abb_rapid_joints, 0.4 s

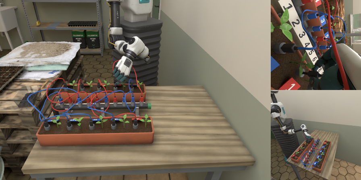R joints 7 9 93 -38 -83 19, 405 -421 110, -33 -49 -80, 84 -54 -1, 5, tips 12 33 124, 16 61 125, 7 45 62, -10 43 55, -22 42 50. Torso joints 439. Base. Camera 1141 -810 586, -69 48 -53, 56 83 1
MoveAbsJ [6.9,8.9,93.3,-37.9,-83.2,19.1], vmax, fine, tool0;
g_MoveTo 5.1;
Set_thumb [12.2,32.7,123.8];
Set_index [15.8,60.9,125.0];
Set_middle [6.8,44.7,62.3];
Set_ring [-10.0,43.1,55.3];
Set_little [-22.0,42.4,50.4];
Set_torso [439.1];
Set_base [0.0,0.0,0.0];

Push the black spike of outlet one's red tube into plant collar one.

MoveAbsJ [-4.2,30.0,111.6,2.2,-80.2,35.6], vmax, fine, tool0;
g_MoveTo 4.3;
Set_thumb [12.6,33.0,123.7];
Set_index [15.9,59.6,125.0];
Set_middle [6.8,44.2,62.9];
Set_ring [-10.2,43.1,55.8];
Set_little [-21.4,42.0,50.6];
Set_base [0.1,0.0,0.0];
